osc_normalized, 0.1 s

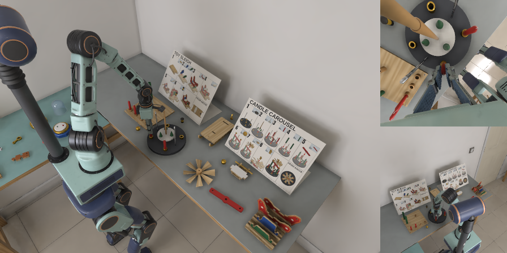R 365 74 92, 0 -1 -100, -64 -77 0, 12. Base. Camera -142 -784 1148, 47 50 -73, 73 -68 0

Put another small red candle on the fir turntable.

[0.002, -0.001, -0.009, 0.000, 0.000, 0.000, 0.88, 0.000, 0.000, 0.000]
